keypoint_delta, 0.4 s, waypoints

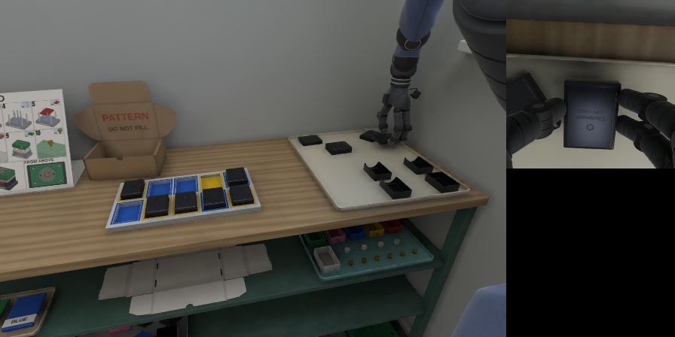R 482 449 1015, 0 100 0, 17 0 -98, 51, tips 0 -37 176, 15 37 178, -15 37 178. Base. Camera 498, -1 49 87, 100 2 0

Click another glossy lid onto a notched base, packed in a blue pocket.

R482468445521501486477501515t500525492i500480495m500480495 B500500500
